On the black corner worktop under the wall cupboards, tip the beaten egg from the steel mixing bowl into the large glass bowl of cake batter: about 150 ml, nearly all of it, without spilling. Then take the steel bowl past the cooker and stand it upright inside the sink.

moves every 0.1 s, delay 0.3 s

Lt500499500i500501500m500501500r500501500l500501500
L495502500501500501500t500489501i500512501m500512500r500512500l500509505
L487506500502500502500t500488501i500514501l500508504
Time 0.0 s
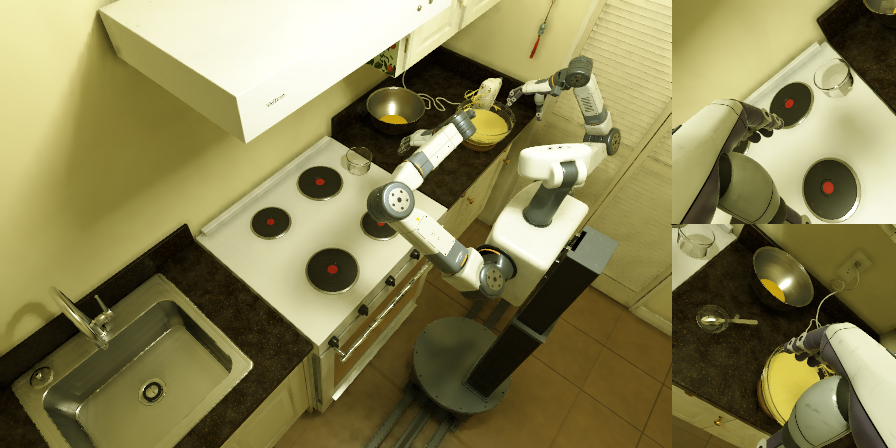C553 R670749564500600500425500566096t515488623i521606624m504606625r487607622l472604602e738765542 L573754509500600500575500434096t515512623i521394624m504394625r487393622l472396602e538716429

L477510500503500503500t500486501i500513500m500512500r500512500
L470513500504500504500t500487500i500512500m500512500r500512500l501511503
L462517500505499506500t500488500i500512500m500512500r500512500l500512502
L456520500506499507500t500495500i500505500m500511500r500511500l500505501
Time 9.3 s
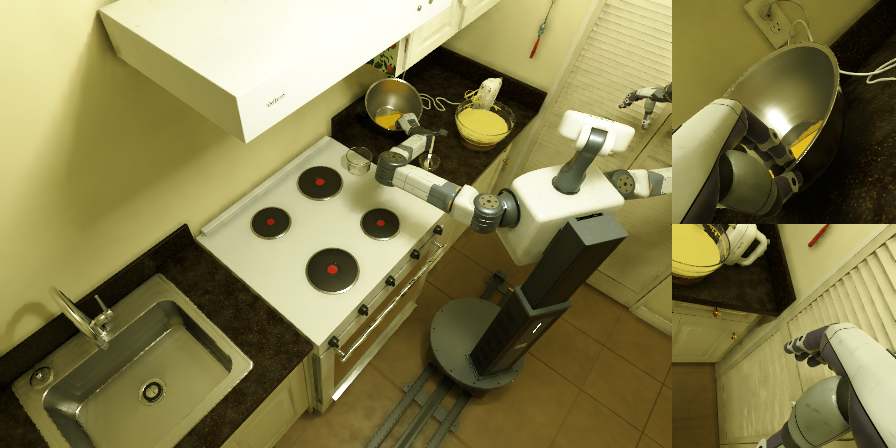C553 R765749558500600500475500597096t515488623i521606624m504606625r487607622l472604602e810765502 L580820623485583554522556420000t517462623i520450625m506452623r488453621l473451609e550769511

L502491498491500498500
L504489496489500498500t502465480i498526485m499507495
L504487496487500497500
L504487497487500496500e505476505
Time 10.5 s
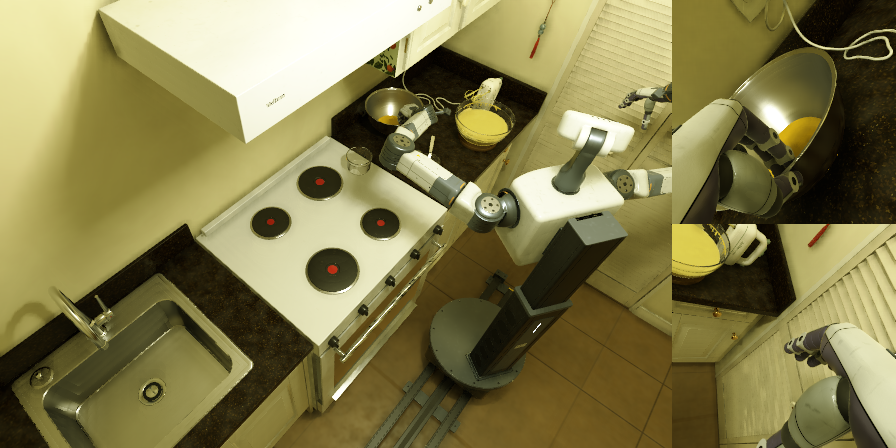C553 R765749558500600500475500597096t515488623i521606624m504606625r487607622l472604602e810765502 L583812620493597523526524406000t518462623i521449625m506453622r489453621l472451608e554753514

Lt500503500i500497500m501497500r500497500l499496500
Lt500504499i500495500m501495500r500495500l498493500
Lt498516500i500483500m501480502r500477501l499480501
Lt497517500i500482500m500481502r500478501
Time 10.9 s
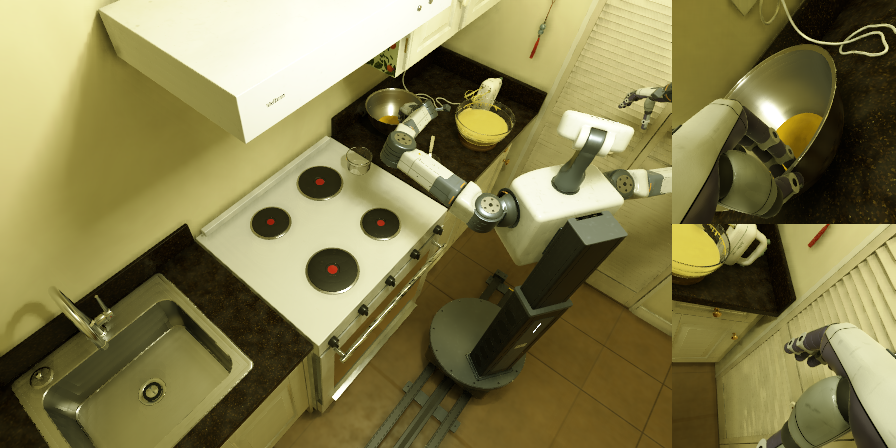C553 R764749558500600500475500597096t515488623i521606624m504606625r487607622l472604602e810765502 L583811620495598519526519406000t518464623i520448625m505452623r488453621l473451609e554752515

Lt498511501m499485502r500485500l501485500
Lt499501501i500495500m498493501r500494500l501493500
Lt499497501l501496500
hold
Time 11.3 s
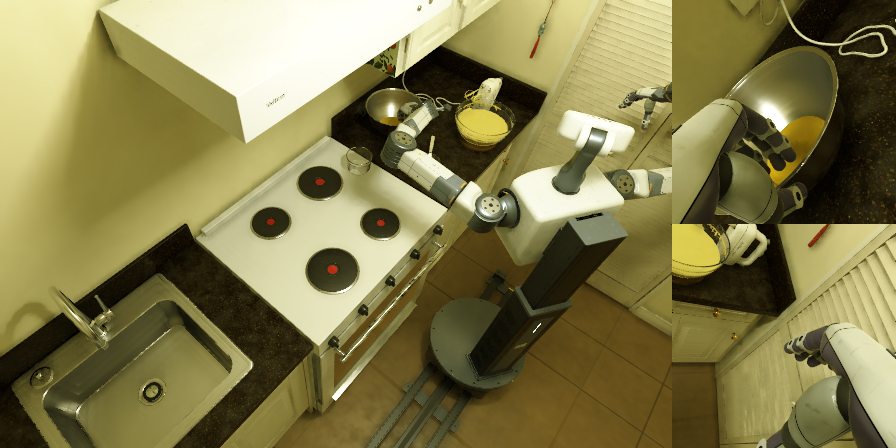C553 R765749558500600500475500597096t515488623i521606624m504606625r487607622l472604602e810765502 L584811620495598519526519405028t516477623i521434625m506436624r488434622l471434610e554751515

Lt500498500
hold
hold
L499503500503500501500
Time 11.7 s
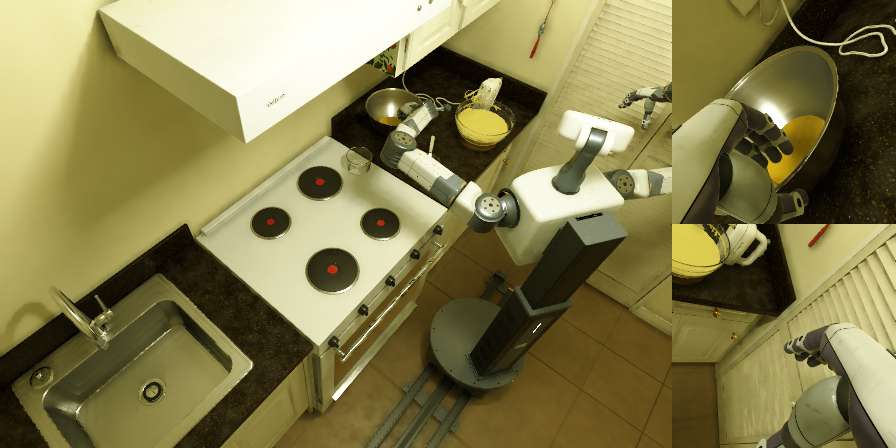C553 R765749558500600500475500597096t515488623i521606624m504606625r487607622l472604602e810765502 L584811620495598519526519405035t515479624i521429625m504429625r488428622l472427609e554751515

L498506500506499502500t500499500i500501500r500501500
L497510500509499503500
L496511500511499503500l500501500
L495514500512499504500t500495500i500502500m500501500r500505500l500506500
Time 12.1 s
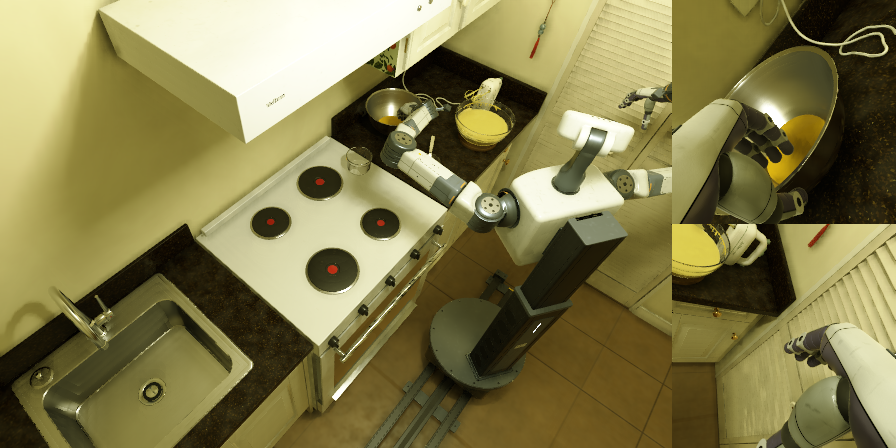C553 R765749558500600500475500597096t515488623i521606624m504606625r487607622l472604602e810765502 L583811620494598520526521406034t515478624i521429625m504429625r488428622l472426609e554752515

L496514501513499504500t500491498i500504499m500502499e495518496
Re499500501 L496513501513499503500t500491498i500504499e496518496
L497512500512499503500t500501500i500499500m500499500r499500500l500499500
L498509500510499502500t500505502m500500501r500496500l500496500
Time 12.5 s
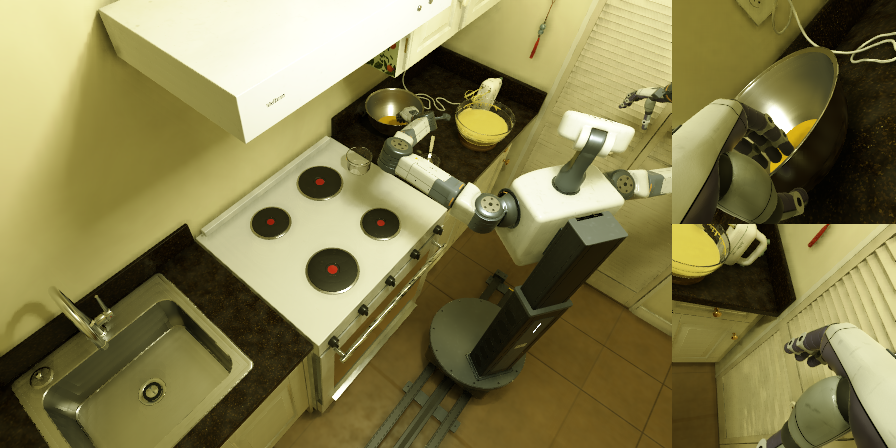C553 R765749558500600500475500597096t515488623i521606624m504606625r487607622l472604602e810765502 L582815621490594533526535410033t515477624i521430625m504429625r488430622l472428609e552757513

L498508500508499502500t499506502
L498507501506500502500t500502500r500498500
L499505500504500502500
hold
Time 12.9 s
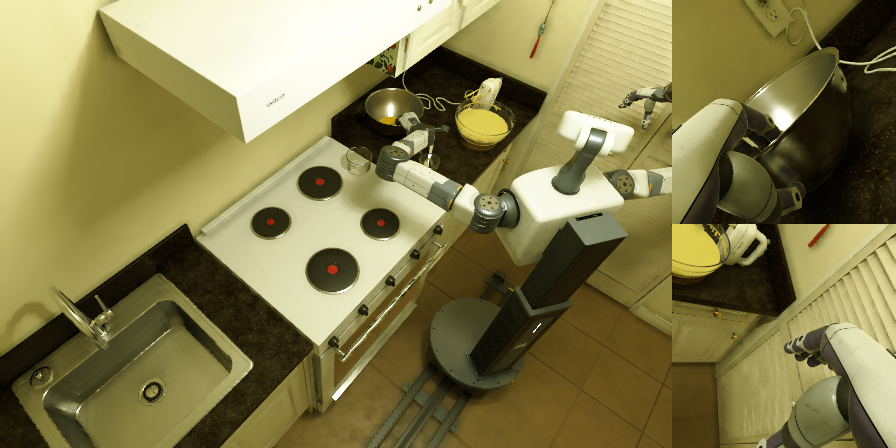C553 R765749558500600500475500597096t515488623i521606624m504606625r487607622l472604602e810766503 L581820621485587548526550417028t515474624i521431625m504430625r487432622l473430609e550765511

L500500500501500500500
hold
Lt500496500i500504500m500505500r500505500l500505500
hold
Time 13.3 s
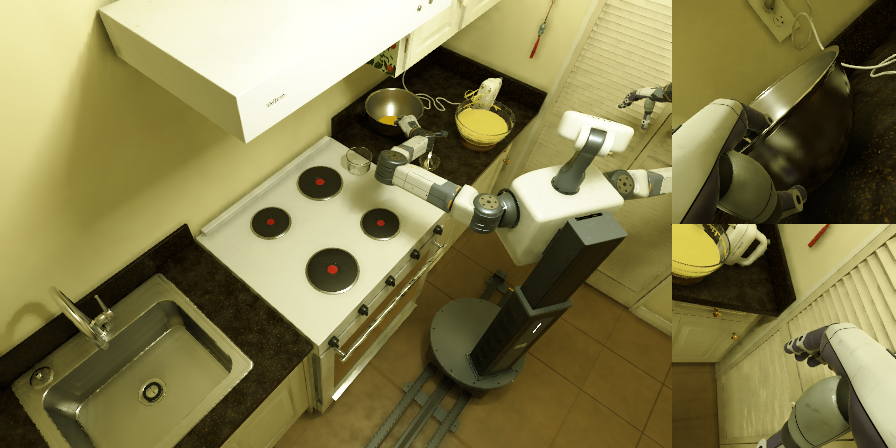C553 R764749558500600500475500597096t515488623i521606624m504606625r487607622l472604602e810766503 L580822621483583553525556421030t515476624i521431625m504430625r487430622l473428609e550768511

Lt500496500i500504500m500505500r500505500l500505500
Lt500497500i500504500m500505500r500505500l500506500
Lt500497500i500504500m500505500r500505500l500506500
Lt500497500i500504500m500505500r500505500l500506500
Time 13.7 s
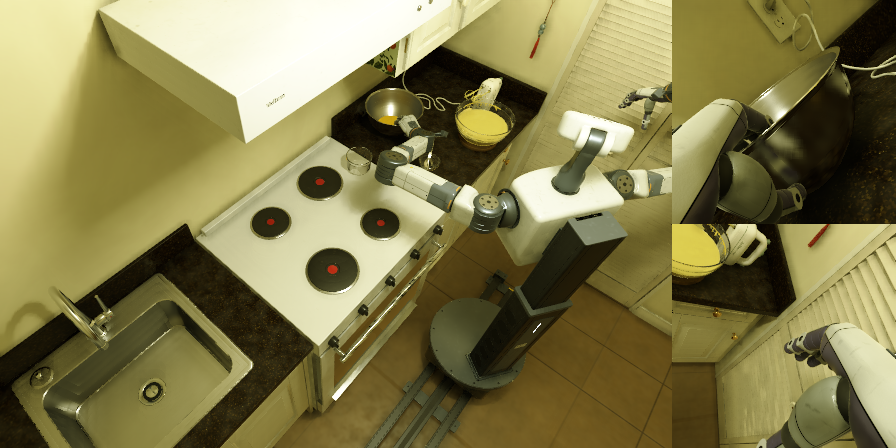C553 R765749558500600500475500597096t515488623i521606624m504606625r487607622l472604602e810766503 L580821622483583553525556421024t515473624i521433625m504434625r487434622l473432609e550768511

Lt500496500i500504500m500505500r500505500l500506500
Lt500502500i500504500m500505500r500505500l500506500
Li500505500m500506500r500506500l500503500
Li500505500m500506500r500506500l500499500
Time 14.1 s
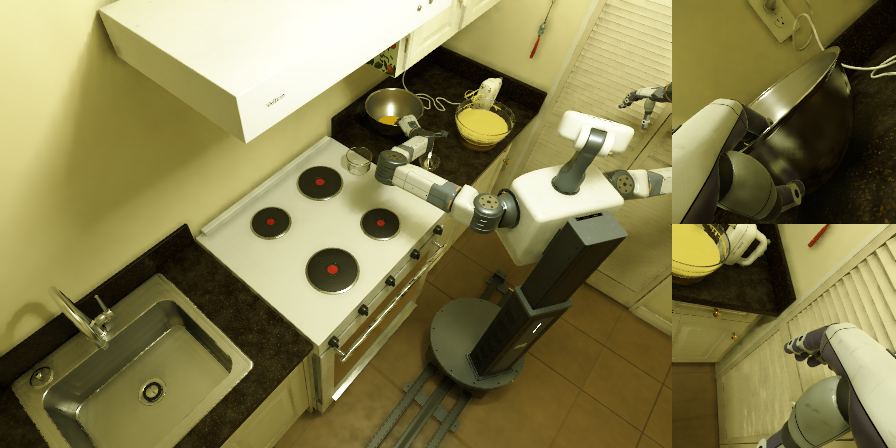C553 R765749558500600500475500597096t515488623i521606624m504606625r487607622l472604602e810766503 L580821622483583553525556421016t515470624i521438625m504440626r487440622l473439610e550768511

Li500505500
Li500505500
Lt500497500i500501500l500501500
Lt501480494i500508496m500505497l500502499
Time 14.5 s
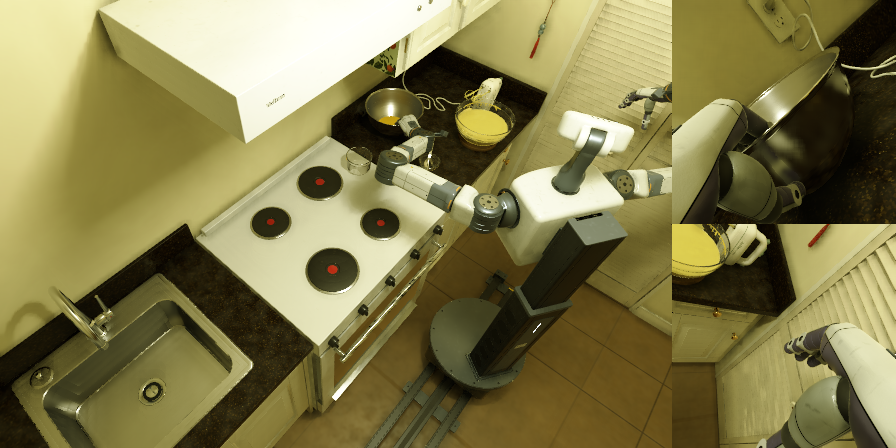C553 R765749558500600500475500597096t515488623i521606624m504606625r487607622l472604602e810766503 L580821622483583553525556421012t515472624i521444625m504447626r487447622l472443610e550768511

Lt504465486i499516492m501510495l500503499
Lt506457477i498521489m501512493r500504500l500503499
L499499500t504463481i498517491m500508496
Lt503467484i498516492m500508496
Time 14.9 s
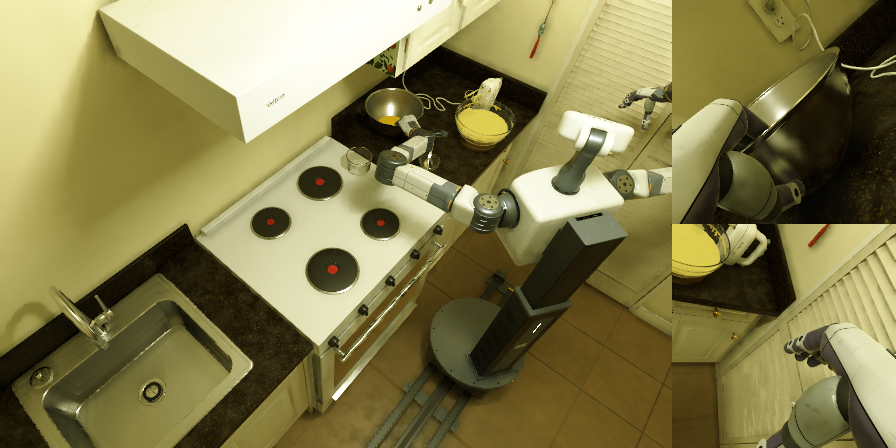C553 R765749558500600500475500597096t515488623i521606624m504606625r487607622l472604602e810766503 L580822622483583553525556421004t515469624i521449624m504450625r487449622l473442609e550768511

Lt502472488i498514494m501507497r501505497
Lt502470486i499515493m502507496r501506497
Lt502470486r501505498
Lt501471486i497513493r501503499
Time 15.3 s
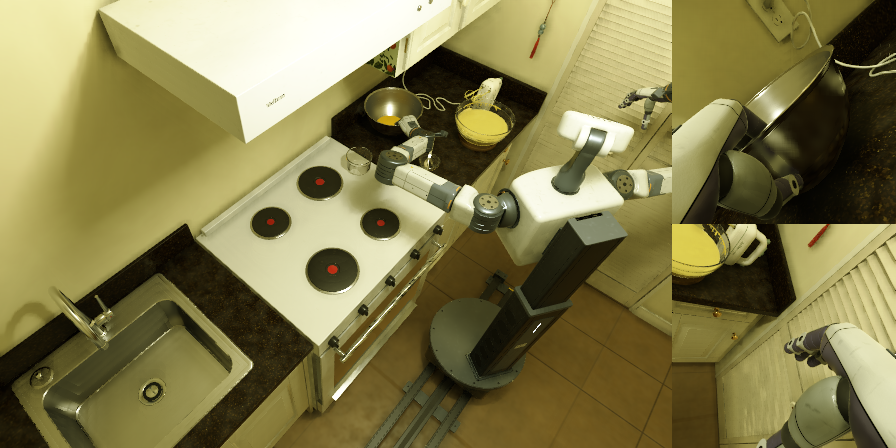C553 R765749558500600500475500597096t515488623i521606624m504606625r487607622l472604602e810766503 L580822622483583553525555420000t517464623i521451624m502453624r487452622l473444609e550768511

Lt502467484i499516492m502508496r501504498
Lt501471487i498514493m502506496r501503499
L500498500i497513493
Lm502507496
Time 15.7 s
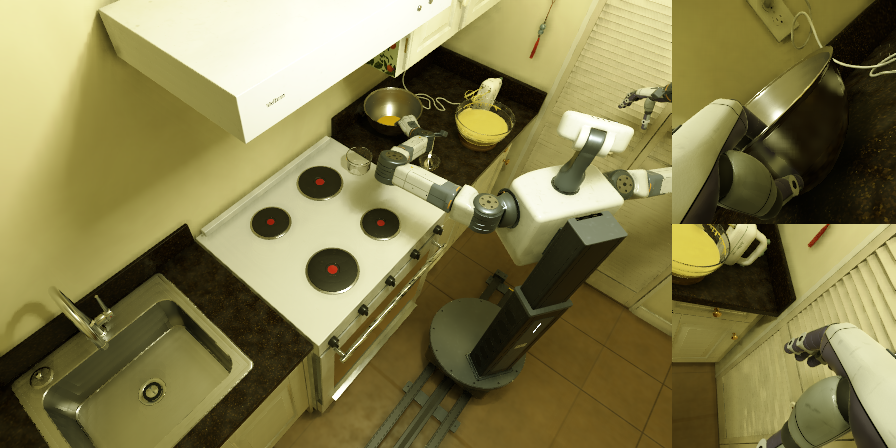C553 R765749558500600500475500597096t515488623i521606624m504606625r487607622l472604602e810766503 L580822622484583553525555420000t516465624i521451624m503454624r487453622l472445609e550768511

hold
Lt501469485i500514493r501503498
L500499499t502465482i500516491m503509494r501504498
L500498499t504460477i500520489m503510493r501505497
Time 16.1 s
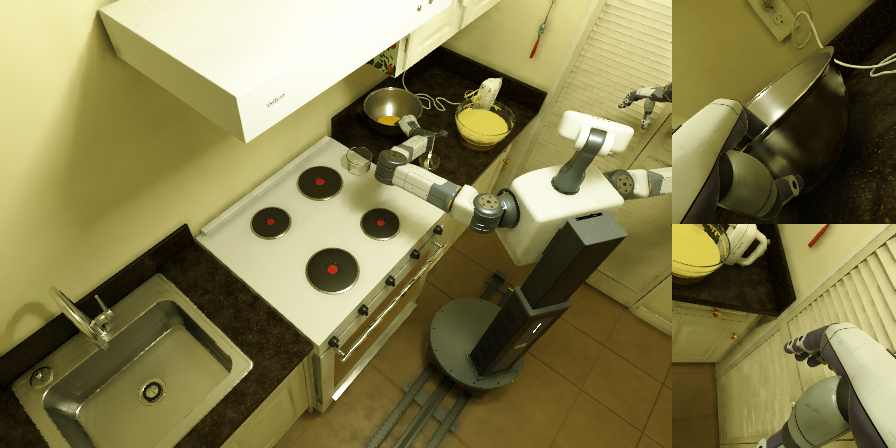C553 R765749558500600500475500597096t515488623i521606624m504606625r487607622l472604602e810766503 L580822622484583553525555420000t516465624i519451624m503454624r487453622l472445609e550768511

L500494499t502466483i500516492m502509495r501504498
L500488499t501469485i499514493m502508495r501503498
L501481499t500471487i499513494m501506497r501502499
L501475499t501466484i500515493e498486499
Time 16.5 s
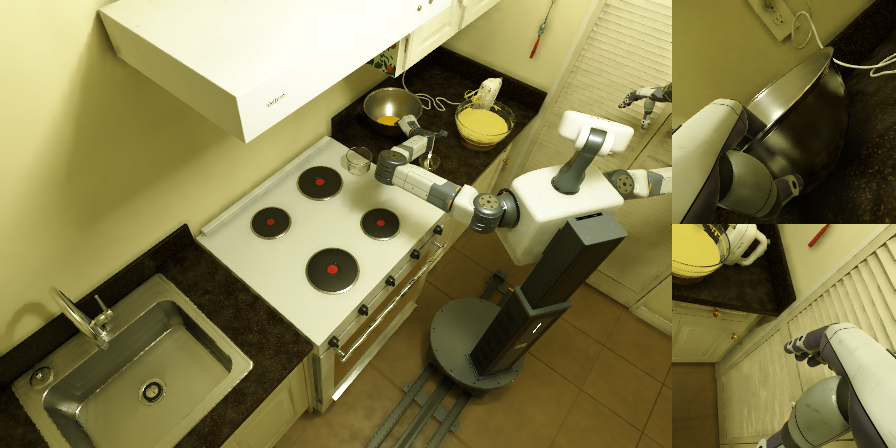C553 R764749558500600500475500597096t515488623i521606624m504606625r487607622l472604602e810766503 L580822622484583553525555420000t516465623i521452624m503454624r487453622l472445609e550768511

L502469499t502463480i498517491m498507496r501503498
L502463499502501501500t502459476i496518489m499509494r501504498l501500500
L503458497i499519489
L504455496503502501500m502509494r500503498l500501500e496477492
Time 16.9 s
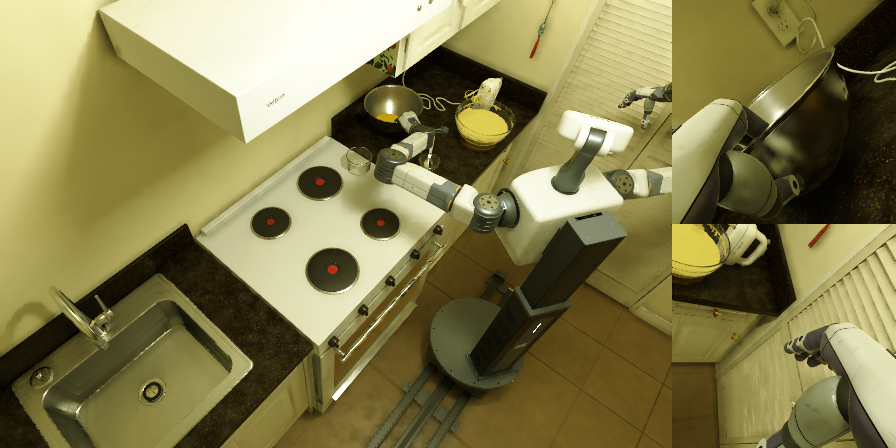C553 R764749558500600500475500597096t515488623i521606624m504606625r487607622l472604602e810766503 L580816622484584552525555420000t517466624i523452624m506454624r488453622l473445609e549765510

L505454496503503501500t502460477e497475492
L506456495502505502500e496479490
L507462494501505501500
L508467493501506501500
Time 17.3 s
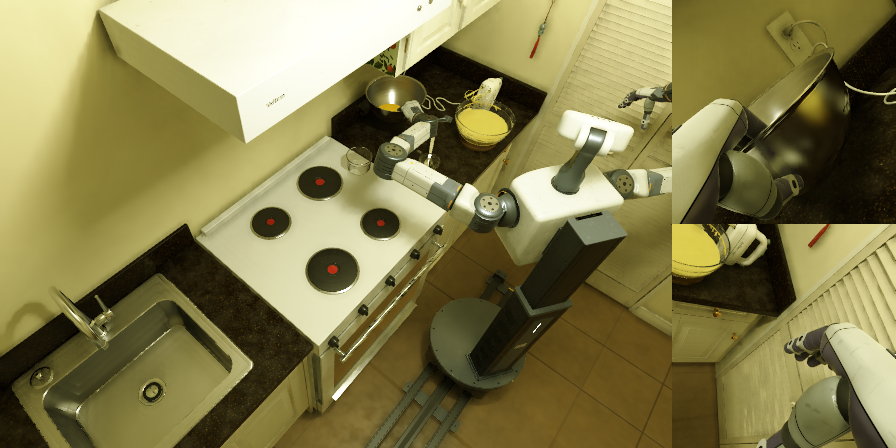C553 R764749558500600500475500597096t515488623i521606624m504606625r487607622l472604602e810765502 L581800621485583553524555420000t517465623i520452623m504454624r488453621l473445609e548757508

L508474493502506501500
L508479493502506501500
L506487495m502510494r501502499l500501500
hold
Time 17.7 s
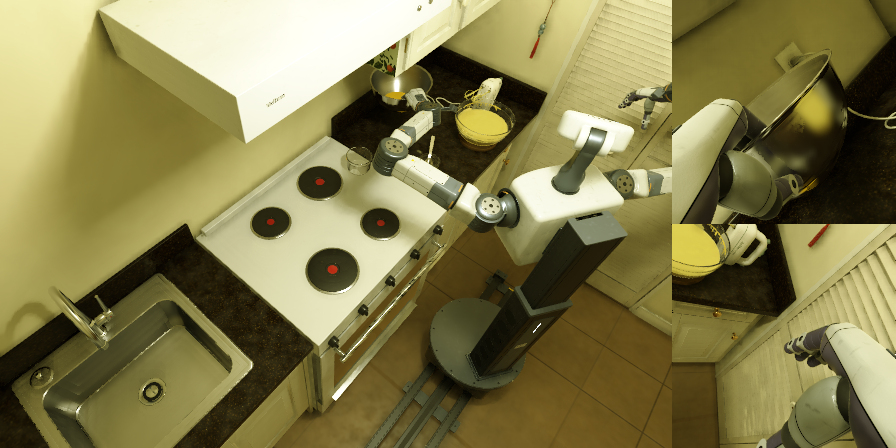C553 R764749558500600500475500597096t515488623i521606624m504606625r487607622l472604602e810766502 L584785619488583554518555419000t516465623i520452624m503455624r487454621l473446609e547749504

hold
hold
hold
L507498496502502503500
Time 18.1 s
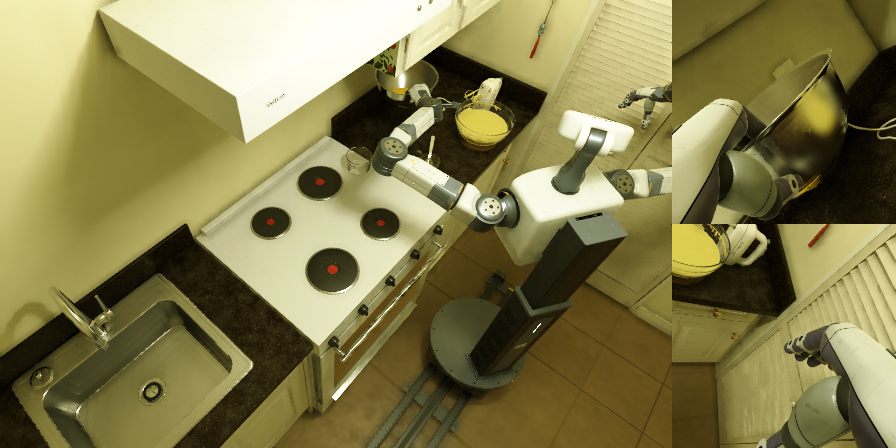C553 R764749558500600500475500597096t515488623i521606624m504606625r487607622l472604602e810766503 L586780617491583555514556418000t516465623i520452624m504455624r488453621l473446609e546747502

L515497492501505506500
L523497488500507508500t501460477r500501500e503491501
L528496485500509510500
L532495483500510513500
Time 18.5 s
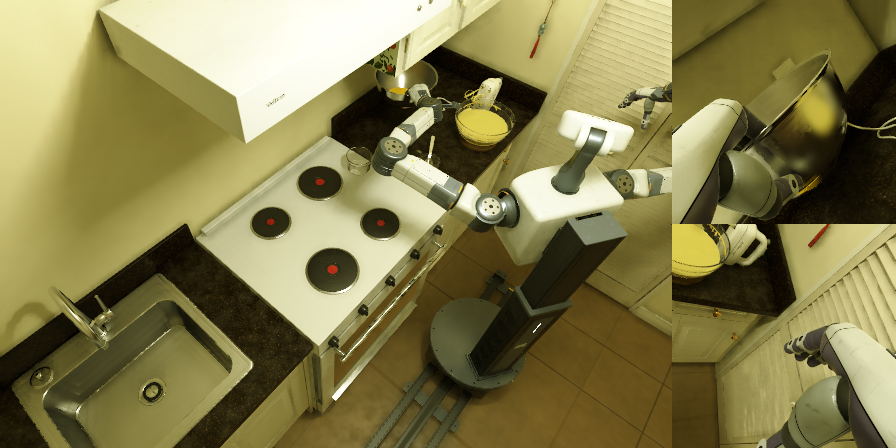C553 R764749558500600500475500597096t515488623i521606624m504606625r487607622l472604602e810766503 L586780617490583555513556418000t516465623i520452624m504455624r488454621l473446609e546747502

L534495483500511515500
L534495484499511516500
L533495484499510517500e512482508
L531494485499509518500e514478508
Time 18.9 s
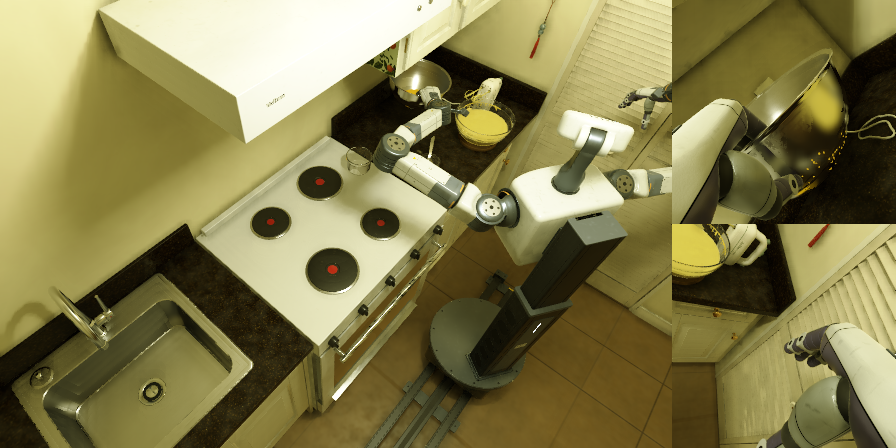C553 R764749558500600500475500597096t515488623i521606624m504606625r487607622l472604602e810765502 L597780612486583554495554416000t516465623i520452623m504454624r488453621l473446609e547743502

L529493486499508518500
L526493489499508517500
L523493490500507517500
L520492492500506518500
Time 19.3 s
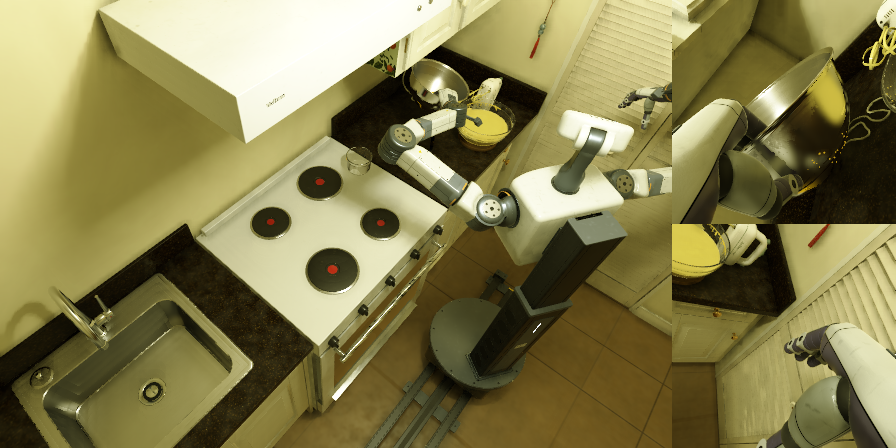C553 R764749558500600500475500597096t515488623i521606624m504606625r487607622l472604602e810765502 L610778606475580554471547417000t516465623i520452623m504454624r488453622l473446609e552736506

L518492494500504518500
L515491496501503516500i499518490m501511493r501504498l501502500e521479507
L511491497501502514500
L507491498502501512500
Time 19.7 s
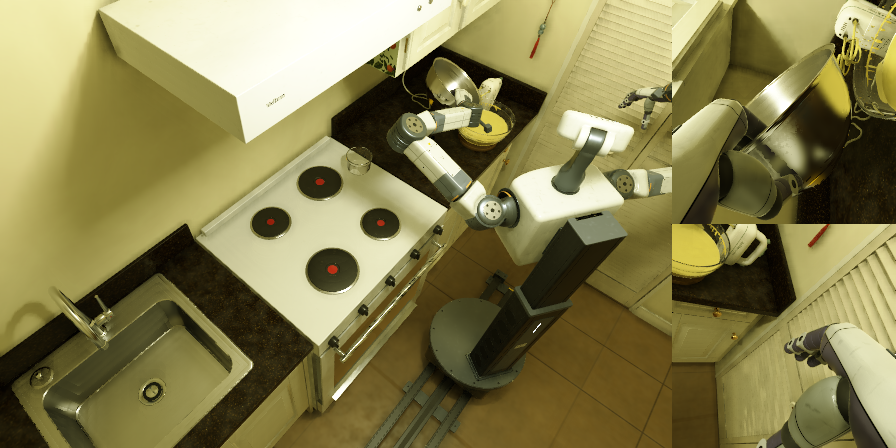C553 R764749558500600500475500597096t515488623i521606624m504606625r487607622l472604602e810765502 L619776602461574555452535419000t516465623i520452623m504454624r487452622l473445609e559728509

L505492499502501510500
L504493500502500509500
L504493500502500508500
L504493500502500508500
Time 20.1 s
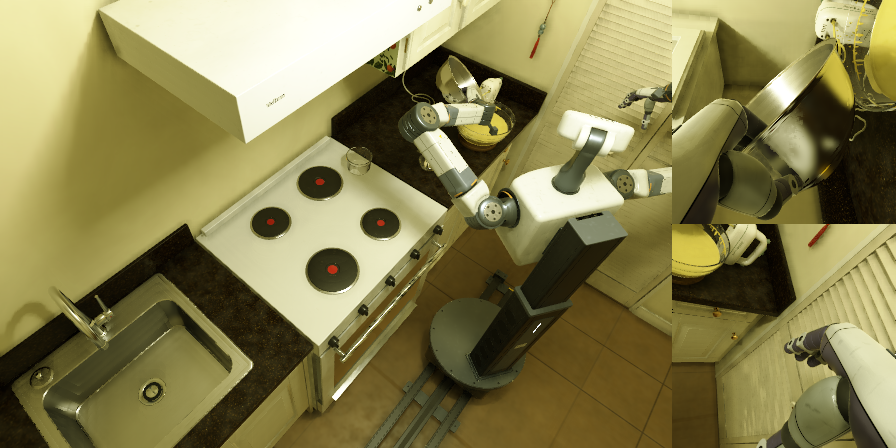C553 R765749558500600500475500597096t515488623i521606624m504606625r487607622l472604602e810765503 L623773601448565556443523421000t516465623i521452623m505454624r488451622l473445609e567720512

L505492500502500508500t501460478i498517491l500503499
L505492500502500508500
L505492499502500508500
L505492499502500508500
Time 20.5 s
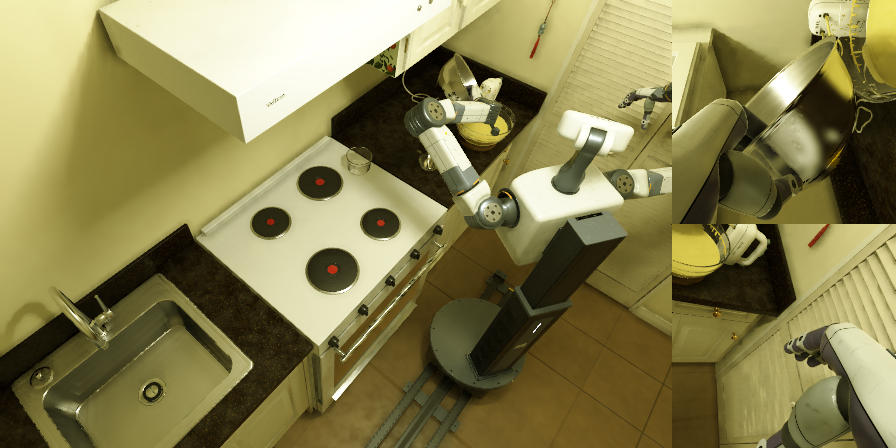C553 R764749558500600500475500597096t515488623i521606624m504606625r487607622l472604602e810765503 L624770601441558556441516421000t516465623i521452623m505453624r487451622l473445609e571717513

L506492499502500508500e516489502
L506492499503500509500e516490502
L507493498503500509500
L507493498502500508500i498515492m501512492r501506497
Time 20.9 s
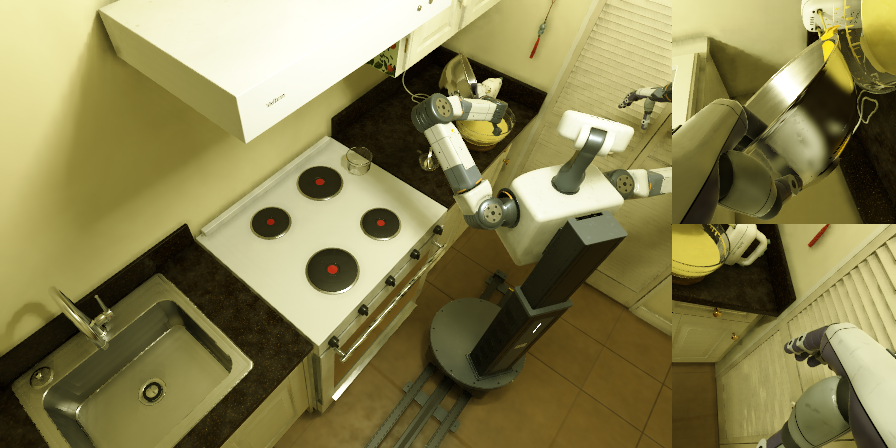C553 R764749558500600500475500597096t515488623i521606624m504606625r487607622l472604602e810765503 L626767601434550557439509421000t516465623i521453623m505453625r487451623l473445609e576714514

L507493499502499508500
L507494499502500508500
L508495499502500508500
L508495498502500508500
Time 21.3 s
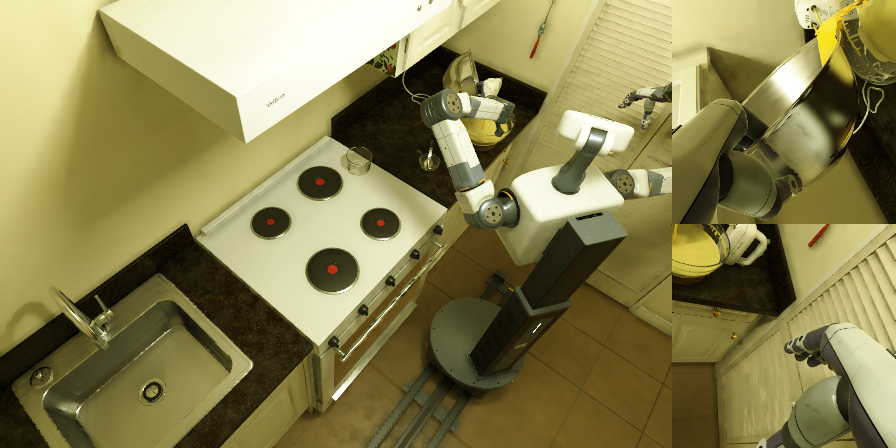C553 R765749558500600500475500597096t515488623i521606624m504606625r487607622l472604602e810765502 L628765601429541557438502421000t516465623i521453623m504453625r487450623l473444609e582710515

L509496498502500508500e512499505
L509496498502500509500e510502507
L510496498501500509500e510504508
L511496498501500510500e510506509
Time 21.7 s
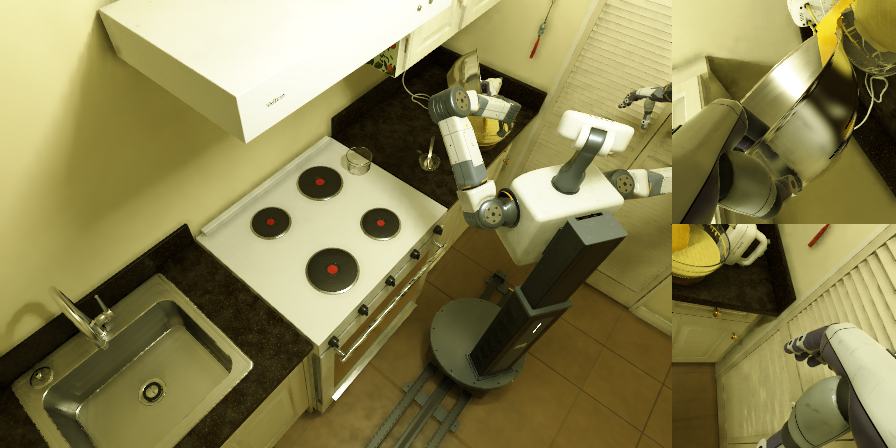C553 R764749558500600500475500597096t515488623i521606624m504606625r487607622l472604602e810765502 L631763601424532557439495421000t515465623i521453623m504453625r487450623l473444609e588708516

L512497497502500510500i498514492m502513491r502508496l500504499e510508511
L513497497502500511500e515504509
L513495497502500511500
L514496496501500511500
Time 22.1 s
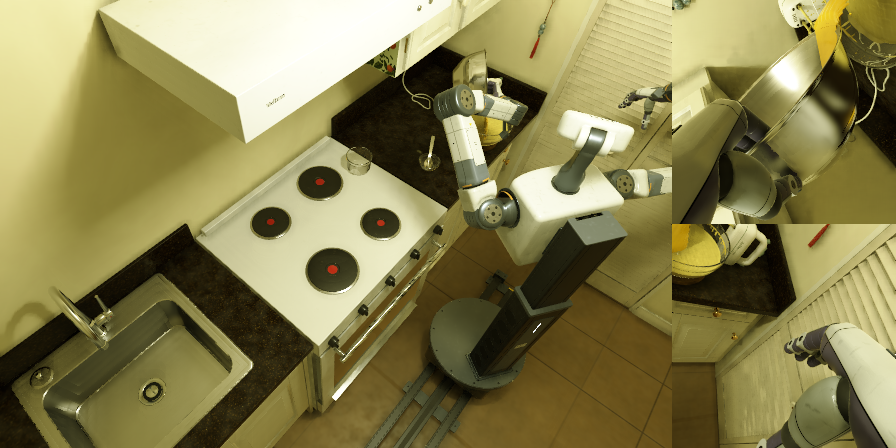C553 R764749558500600500475500597096t515488623i521606624m504606625r487607622l472604602e810766502 L634761600421522557440487421000t515465623i521453623m504453625r487450623l473444609e592709519

L515496496501500511500
L513497497502499510500
L511497498502499509500
L508498498501500507500
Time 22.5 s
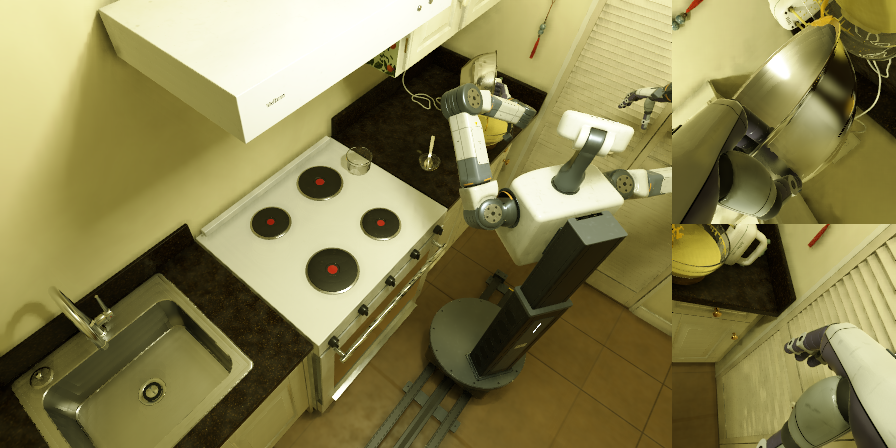C553 R764749558500600500475500597096t515488623i521606624m504606625r487607622l472604602e810765502 L640759599419509557442478421000t515465623i521453623m504453624r488450623l473445609e599710522

L506498498501500505500e506503504
L503499499
hold
Lt502460478i498513493m502514491l500503499
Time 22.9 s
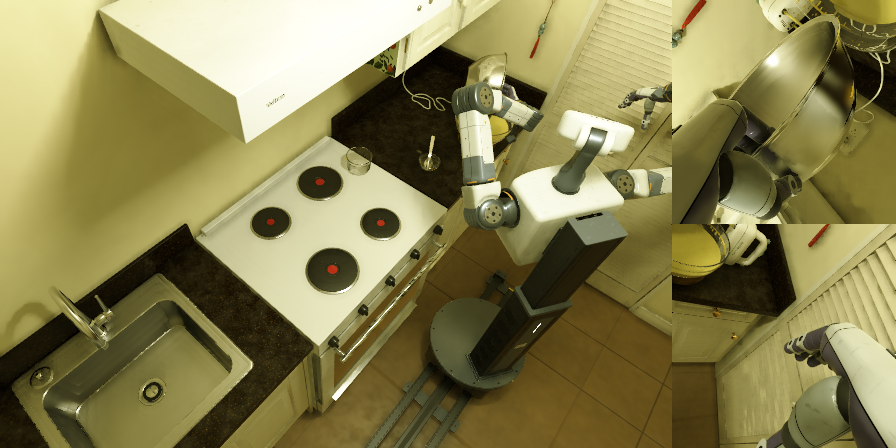C553 R765749558500600500475500597096t515488623i521606624m504606625r487607622l472604602e810765502 L644758598418498557446471421000t515465623i521453623m504453624r488450623l473446609e606709523

L501499499
hold
Li498512494l500504499
hold
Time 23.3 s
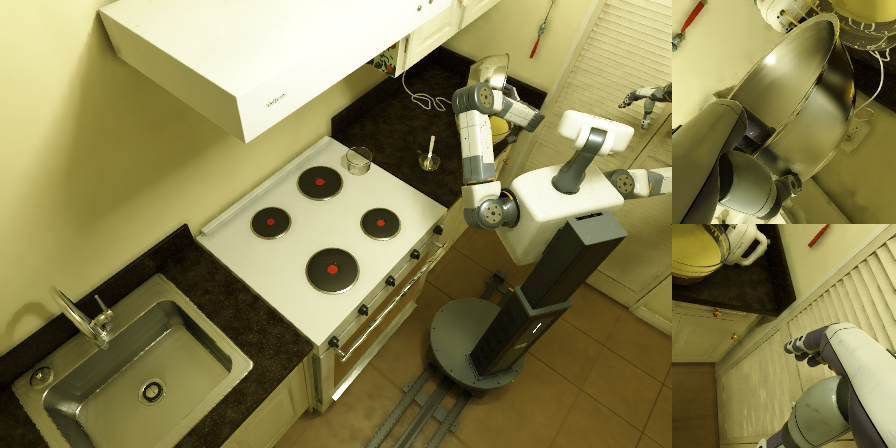C553 R764749558500600500475500597096t515488623i521606624m504606625r487607622l472604602e810765502 L645758598418496557447470421000t515465623i521453623m504453624r488450623l473446609e607710524

hold
Lt503461478i501515492m502514490
hold
hold
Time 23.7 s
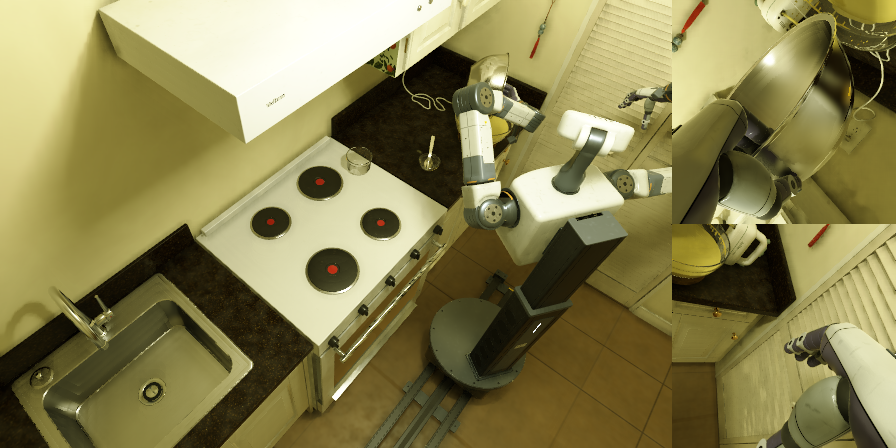C553 R765749558500600500475500597096t515488623i521606624m504606625r487607622l472604602e810765502 L645758598418496557447470421000t515465623i519452623m504453624r488450623l472447609e607710524

L496500501501500497500
L492501501501500494500
L488503502501500490500
L485504502501500487500
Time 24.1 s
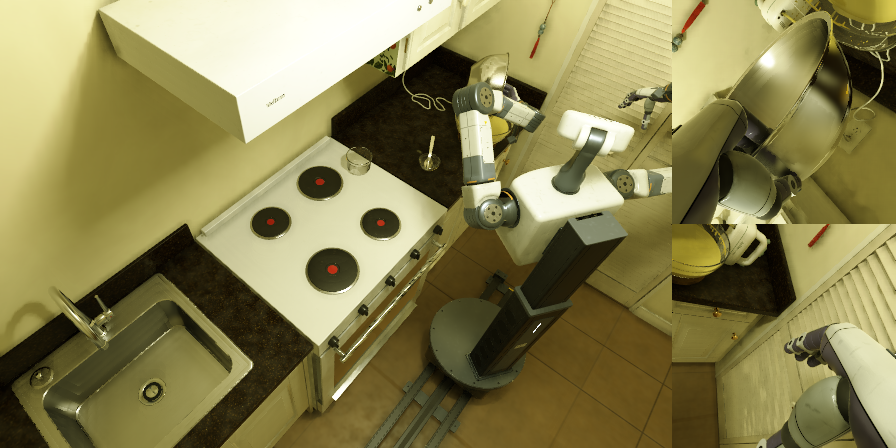C553 R765749558500600500475500597096t515488623i521606624m504606625r487607622l472604602e810765502 L645758598418496557447470421000t515465623i520452623m504453624r488450623l472447609e607710524

L482505503500500483500i500514493l502504499
L480506503500500481500
L479507503501500480500
L479508503501500480500
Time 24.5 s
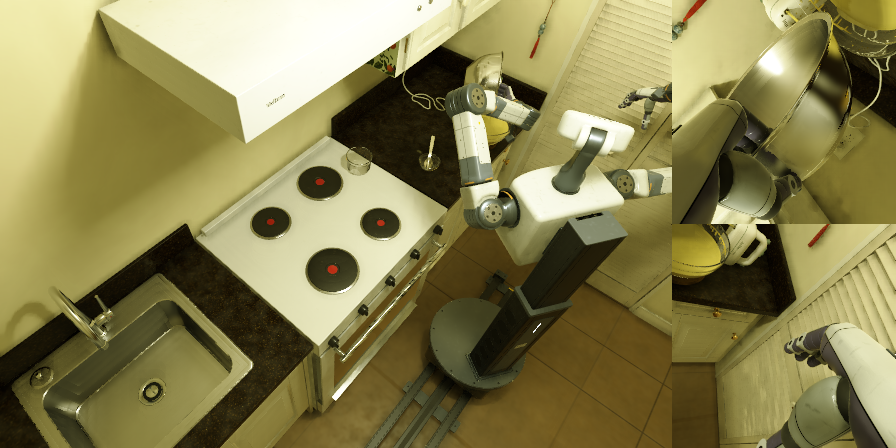C553 R765749558500600500475500597096t515488623i521606624m504606625r487607622l472604602e810765502 L641759599418506557443477421000t515465623i520452623m504453624r488450623l472447609e600711524

L480508503501501480500e465513491
L481508503501501480500
L482509502501500480500
L483509501500500479500
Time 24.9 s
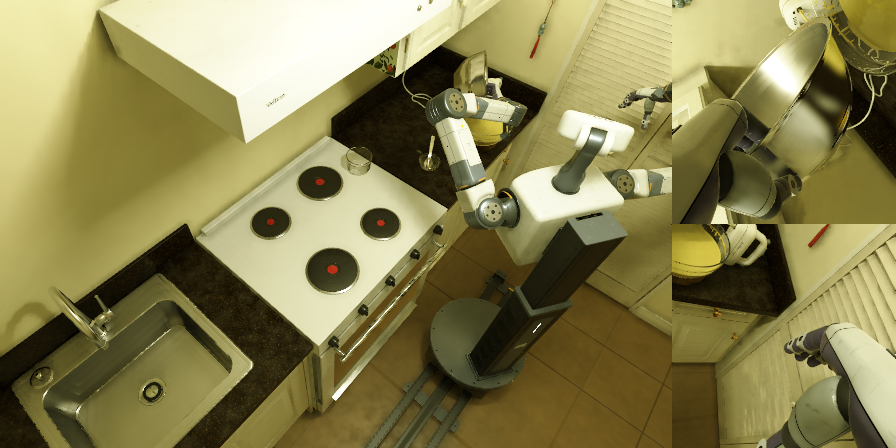C553 R764749558500600500475500597096t515488623i521606624m504606625r487607622l472604602e810765502 L633763600423529557439492421000t515465623i520452624m504453624r488451622l472447610e585716522

L487508499500500479500t502462479i500516491r501505497l502505498
L490505498501500480500
L490502497501499480500
L488500495502498480500e477513486
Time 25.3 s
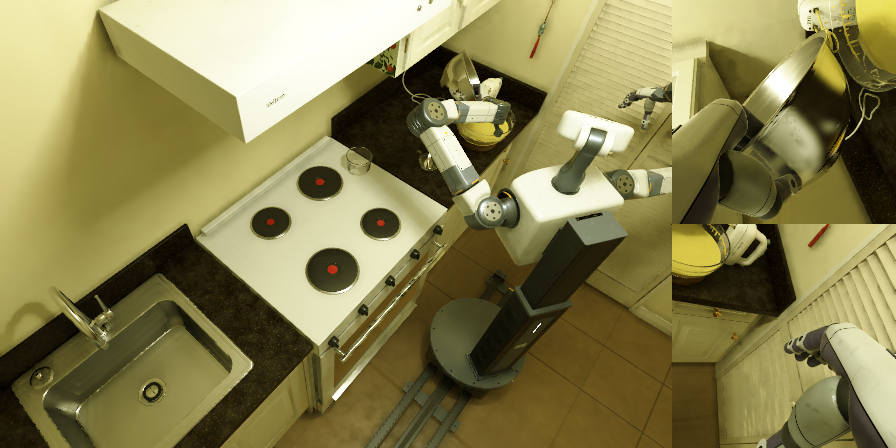C553 R765749558500600500475500597096t515488623i521606624m504606625r487607622l472604602e810766503 L626768601434550557439509421000t516464623i519451624m504453624r488452622l472447610e572723518

L484501493502496480500
L480501492503494481500
L474503490503491482500
L469504489503489484500
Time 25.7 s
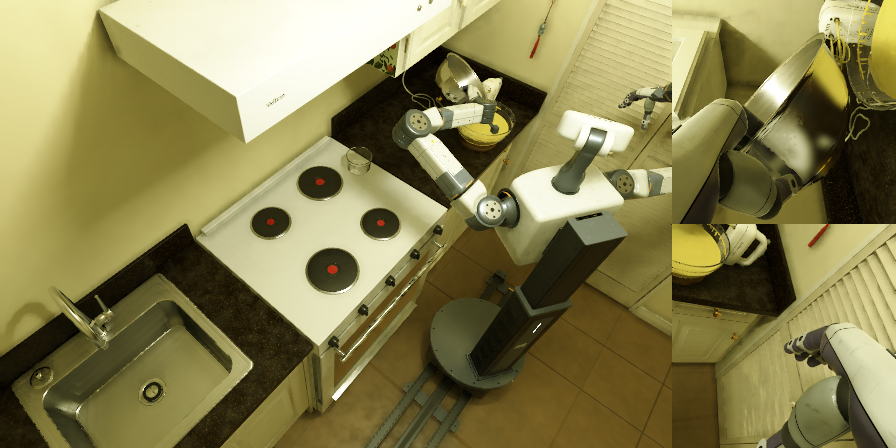C553 R765749558500600500475500597096t515488623i521606624m504606625r487607622l472604602e810766502 L622771600450567556445526420000t516464623i520451624m504453624r488452622l472448609e561730513

L464507487504487485500t501462479i499516492r500503498
L461507486504486486500e479516475
L457509485504484488500e481514474
L456510485503483490500e483513475
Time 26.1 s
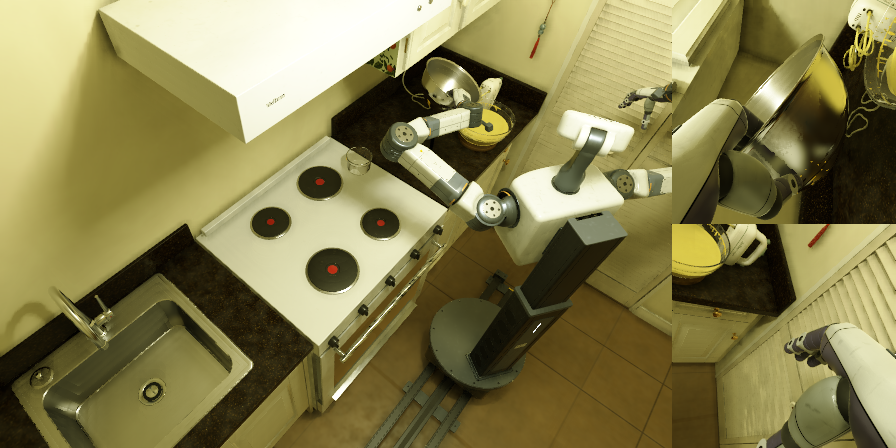C553 R764749558500600500475500597096t515488623i521606624m504606625r487607622l472604602e810765502 L612773596463576553463540416000t516464623i520451624m504453624r488452621l472449609e551737505

L454513484503482491500i498515492e483517475
L453513484503482492500e485516475
L452514485503482493500e488513476
L453514485503482493500i499517491r500502499l503503499
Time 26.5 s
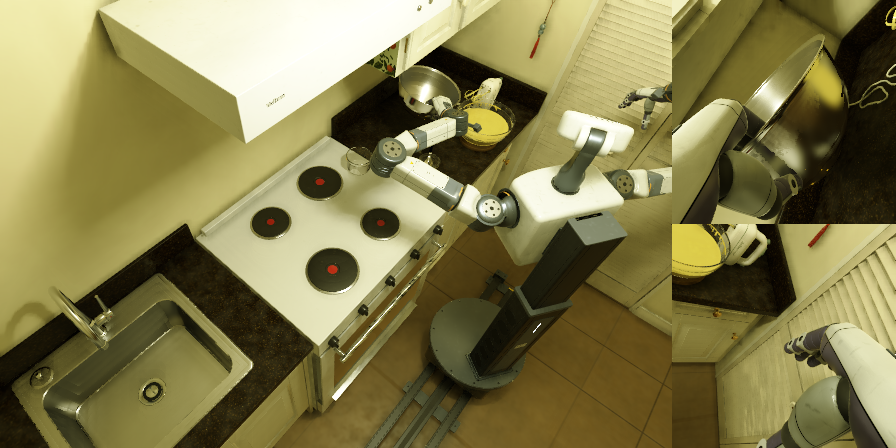C553 R764749558500600500475500597096t515488623i521606624m504606625r487607622l472604602e810766503 L595777590466581548490548413000t516464623i522451624m504454624r487452621l473449609e543743495

L456514486503483494500
L460512487503484496500
L465510489502486497500
L469510490501487498500
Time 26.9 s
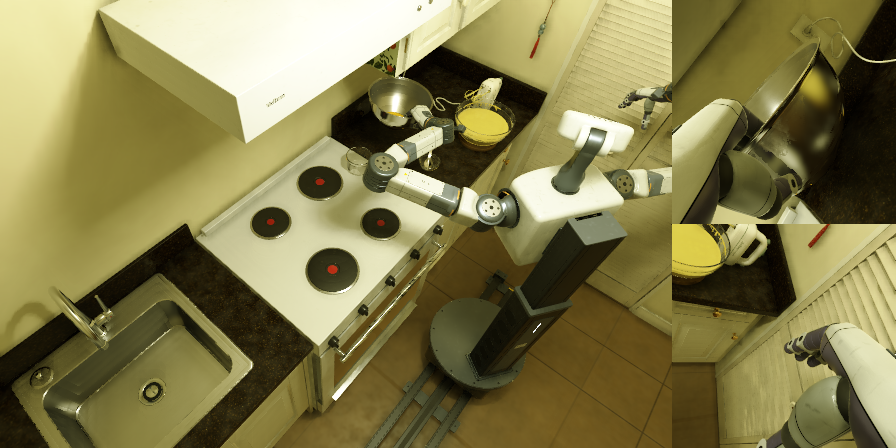C553 R764749558500600500475500597096t515488623i521606624m504606625r487607622l472604602e810766502 L576783584464584541518550415000t516464623i520450624m504454624r487453621l473450609e537749485

L474508492501489498500i498517492r501501500l500502499
L479506493502492499500e499501493
L488502496502495500500e500499497
L496500498
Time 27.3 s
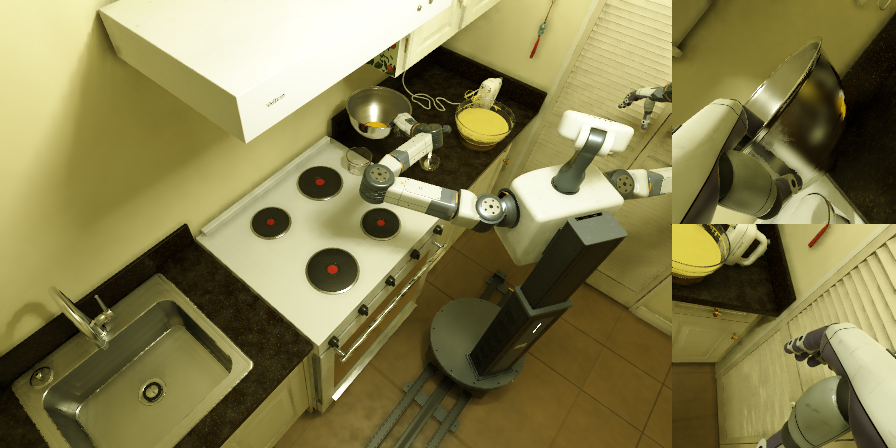C553 R764749558500600500475500597096t515488623i521606624m504606625r487607622l472604602e810766502 L561788579462585535538549422000t516464623i521451624m504454624r487452621l474450609e535753478

hold
hold
hold
hold
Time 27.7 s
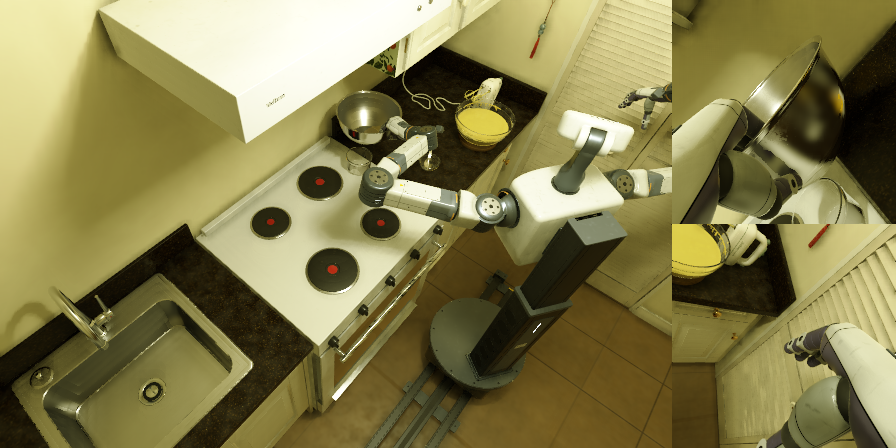C553 R764749558500600500475500597096t515488623i521606624m504606625r487607622l472604602e810765502 L555790577460586533545549426000t516464623i521451625m504454624r488452621l473450609e534754476

L500499499500500501500
L501499499
hold
hold
